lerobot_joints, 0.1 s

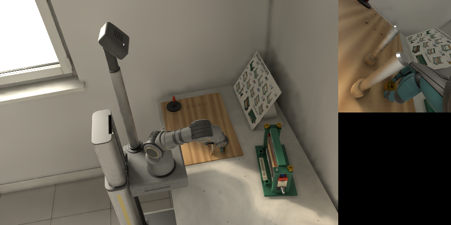R joints 31 53 43 123 -13 -3 -54, 414 158 764, 0 0 -100, 50 87 0, 14, tips 13 19 104, 13 54 105, 5 37 62. Torso joints 539. Base. Camera 104 -1135 2283, 2 74 -67, 98 -14 -12
{"j1.pos": 31.4, "j2.pos": 52.6, "j3.pos": 43.0, "j4.pos": 122.8, "j5.pos": -12.8, "j6.pos": -3.2, "j7.pos": -54.0, "grip.pos": 18, "thumb_x.pos": 13.1, "thumb_y.pos": 18.8, "thumb_z.pos": 104.2, "index_x.pos": 13.0, "index_y.pos": 54.0, "index_z.pos": 104.9, "middle_x.pos": 5.3, "middle_y.pos": 37.0, "middle_z.pos": 61.8, "t1.pos": 539.2, "forward.pos": 0.0, "left.pos": 0.0, "turn_left.pos": 0.0}

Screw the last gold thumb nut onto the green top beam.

{"j1.pos": 31.4, "j2.pos": 52.6, "j3.pos": 43.0, "j4.pos": 122.8, "j5.pos": -12.8, "j6.pos": -3.2, "j7.pos": -54.0, "grip.pos": 0, "thumb_x.pos": 13.1, "thumb_y.pos": 30.1, "thumb_z.pos": 101.4, "index_x.pos": 13.8, "index_y.pos": 44.6, "index_z.pos": 102.2, "middle_x.pos": 5.3, "middle_y.pos": 36.9, "middle_z.pos": 59.3, "t1.pos": 539.2, "forward.pos": -0.1, "left.pos": 0.1, "turn_left.pos": 0.0}
